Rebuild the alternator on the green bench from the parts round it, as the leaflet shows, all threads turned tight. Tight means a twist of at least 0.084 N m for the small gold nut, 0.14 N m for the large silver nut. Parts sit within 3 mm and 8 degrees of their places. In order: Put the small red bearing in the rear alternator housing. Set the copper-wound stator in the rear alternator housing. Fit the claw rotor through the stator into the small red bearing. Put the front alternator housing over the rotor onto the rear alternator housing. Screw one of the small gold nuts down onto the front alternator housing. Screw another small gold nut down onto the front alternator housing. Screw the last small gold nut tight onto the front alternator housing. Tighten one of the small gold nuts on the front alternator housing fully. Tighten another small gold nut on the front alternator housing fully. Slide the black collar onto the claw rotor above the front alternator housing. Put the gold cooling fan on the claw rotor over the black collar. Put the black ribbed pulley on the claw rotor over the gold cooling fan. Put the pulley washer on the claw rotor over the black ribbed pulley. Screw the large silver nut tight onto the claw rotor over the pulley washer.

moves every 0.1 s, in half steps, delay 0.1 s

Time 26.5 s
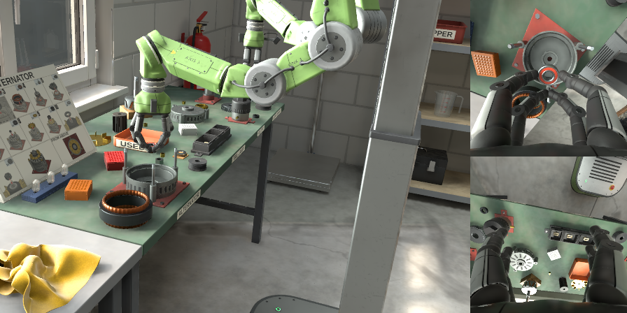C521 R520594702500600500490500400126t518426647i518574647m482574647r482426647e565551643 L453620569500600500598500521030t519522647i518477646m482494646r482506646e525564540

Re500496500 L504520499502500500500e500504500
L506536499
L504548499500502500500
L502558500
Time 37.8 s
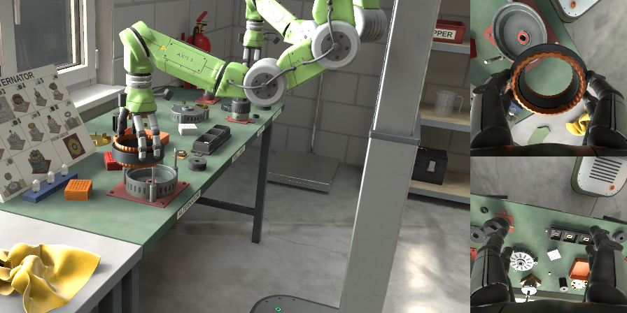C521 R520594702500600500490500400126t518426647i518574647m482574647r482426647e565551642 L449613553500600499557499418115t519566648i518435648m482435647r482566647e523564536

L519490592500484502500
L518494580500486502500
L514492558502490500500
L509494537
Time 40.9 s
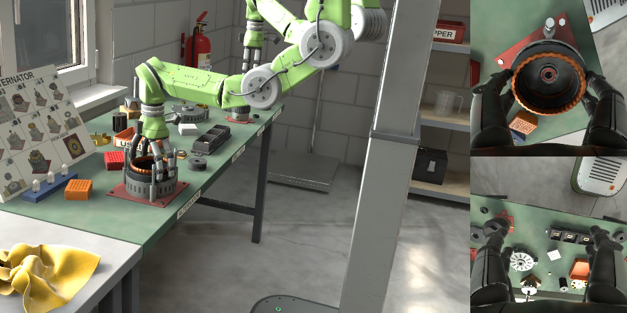C521 R520594702500600500490500400126t518426647i518574647m482574647r482426647e565551642 L453637573500600500566500425117t519567647i518434647m482434647r482566647e523568542

Lt500501500i500498500m500498500r500501500
Lt500501501i500498501m500498501r500501501
Lt500506500i500497501m500495501r500504501
Li500496500m500496500r500505500
Lm500497499
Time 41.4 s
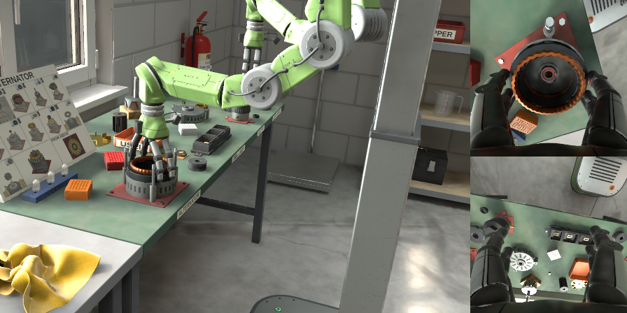C521 R520594702500600500490500400126t518426647i518574647m482574647r482426647e565551642 L453637573500600500566500425126t519574647i518428648m482427647r482572647e523568541

Lt499500499i500498499
hold
L502498500
L502492500
L502478498
L502462498
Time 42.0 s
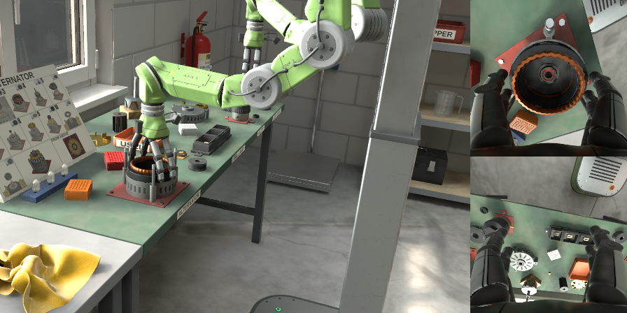C521 R520594702500600500490500400126t518426647i518574647m482574647r482426647e565551642 L453636573500600500566500425126t518574646i518426647m482426647r482574647e523568541

L500444498
L496430499
L486420501
L478418500
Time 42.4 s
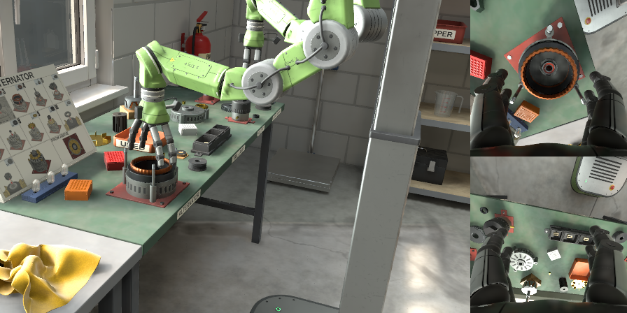C521 R520594702500600500490500400126t518426647i518574647m482574647r482426647e565551642 L452623573499600500566500425126t518574646i518426647m482426647r482574647e522563542

L472426502
L468438502
L474456501
L484472499
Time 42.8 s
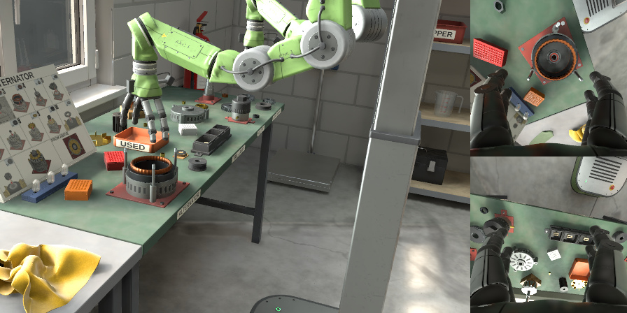C521 R520594702500600500490500400126t518426647i518574647m482574647r482426647e565551642 L445608574500600500566500425126t518574646i518426647m482426646r482574647e515557544

L493486497
L500494498
hold
hold
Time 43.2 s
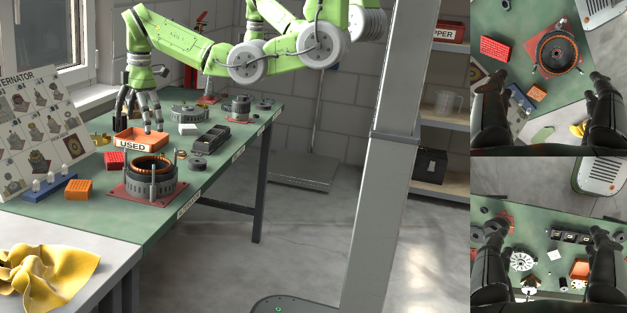C521 R520594702500600500490500400126t518426647i518574647m482574647r482426647e565551642 L444605574500600500566500425126t518574646i518426647m482426646r482574647e514556545

hold
B502497500
B505492500
B508486500
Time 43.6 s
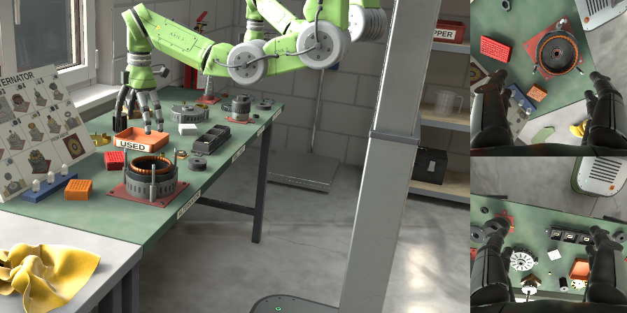C521 R520594703500600500490500400126t518426647i518574647m482574647r482426647e565551644 L443605575500600500566500425126t518574646i518426647m482426646r482574647e514556546

B511481501
B515476501
B518471501
B520466500
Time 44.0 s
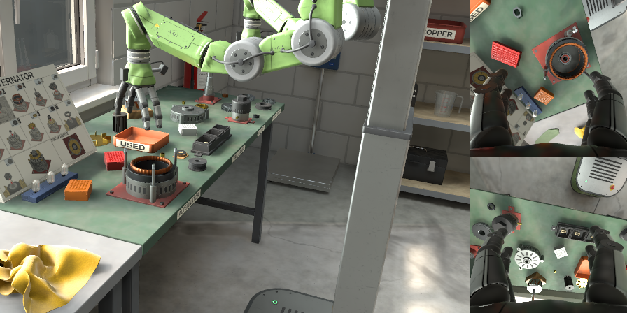C521 R517594715500600500490500400126t518426647i518574647m482574647r482426647e562551656 L441605586500600500567500425126t518574646i518426647m482426646r482574647e511556558

B523461501
B526457501
B528454501
B530450501
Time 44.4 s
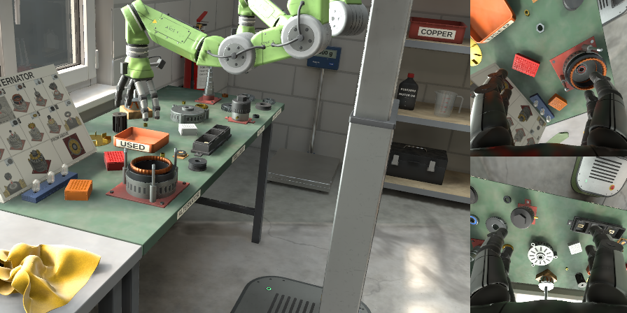C521 R512594736500600500491500400126t518426647i518574647m482574647r482426647e557551677 L436605607500600500567500426126t518574646i518426647m482426646r482574647e507556579

B532447501
B534444501
B535442501
B536441502
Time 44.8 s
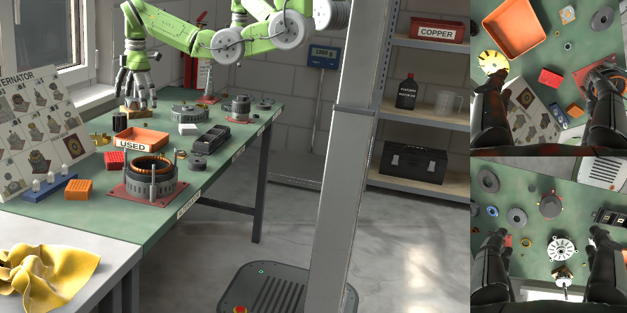C521 R505594764500600500491500400126t518426647i518574647m482574647r482426647e550551705 L430605635500600500567500426126t518574646i518426647m482426646r482574647e500556607

B537439502
B537439501
B537438501
B537439502
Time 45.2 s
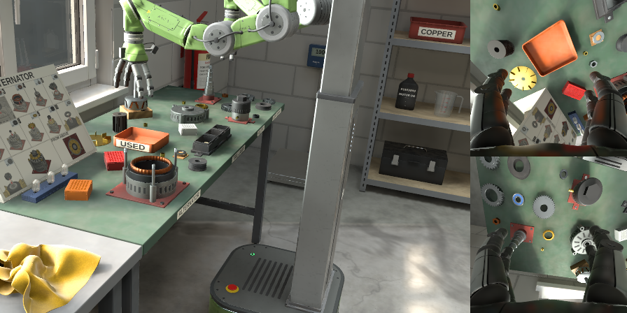C521 R497594795500600500491500400126t518426647i518574647m482574647r482426647e543551736 L423605665500600500567500426126t518574646i518426647m482426646r482574647e493556637

B536440502
B536441501
B534443501
B533445501
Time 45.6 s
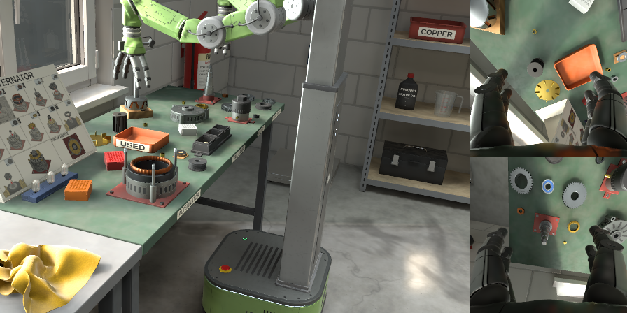C521 R490594825500600500492500400126t518426647i518574647m482574647r482426647e536551765 L416605695500600500568500426126t518574646i518426647m482426646r482574647e487556667

B531448501
B530450501
B528454501
B525459501
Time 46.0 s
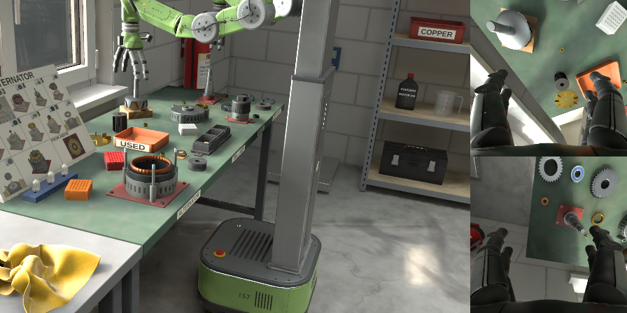C521 R483594850500600500492500400126t518426647i518574647m482574647r482426647e530551790 L410605720500600500568500427126t518574646i518426647m482426646r482574647e481556692

B522463501
B520467501
B517472501
B514477501
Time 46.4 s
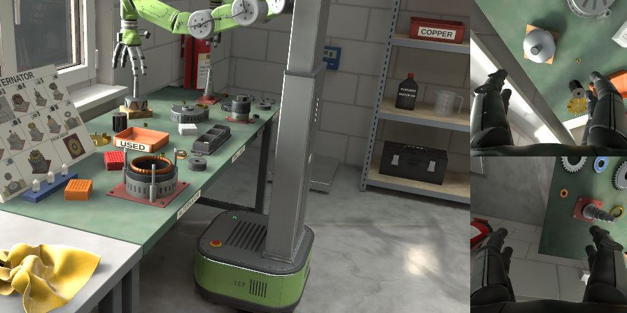C521 R479594866500600500493500400126t518426647i518574647m482574647r482426647e525551807 L406605736500600500568500427126t518574646i518426647m482426646r482574647e477556708

B510483500
B507488500
B504493500
hold
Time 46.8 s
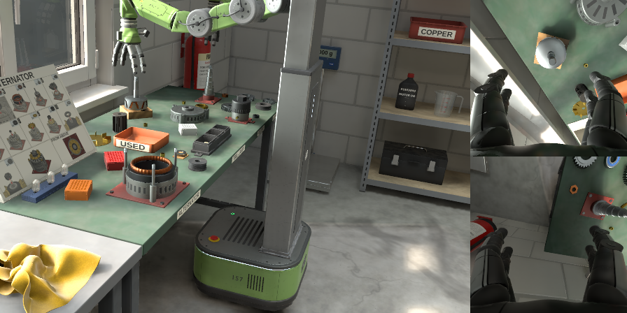C521 R477594873500600500493500400126t518426647i518574647m482574647r482426647e524551814 L404605743500600500568500427126t518574646i518426647m482426646r482574647e475556715

hold
hold
hold
hold
